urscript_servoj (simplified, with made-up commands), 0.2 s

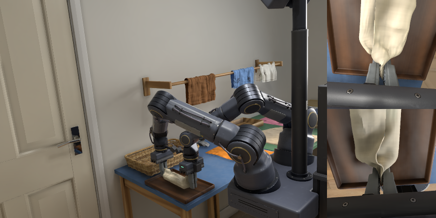R joints -82 86 -52 84 56 57 16, 360 178 37, -1 0 -100, 0 -100 0, 5. L joints 13 60 24 78 -51 57 -147, 564 176 35, 0 0 -100, 1 100 0, 6. Torso joints 523. Base. Camera -471 996 631, 75 -63 -20, -65 -76 -9
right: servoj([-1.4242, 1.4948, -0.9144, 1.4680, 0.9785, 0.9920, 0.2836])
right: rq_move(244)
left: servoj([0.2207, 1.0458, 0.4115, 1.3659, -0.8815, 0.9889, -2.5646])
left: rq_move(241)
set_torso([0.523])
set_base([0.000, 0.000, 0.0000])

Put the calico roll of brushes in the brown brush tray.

right: servoj([-1.4191, 1.5090, -0.9061, 1.4606, 0.9842, 0.9824, 0.2913])
left: servoj([0.2222, 1.0580, 0.4051, 1.3641, -0.8879, 0.9759, -2.5628])
left: rq_move(242)
set_base([0.000, 0.000, 0.0001])
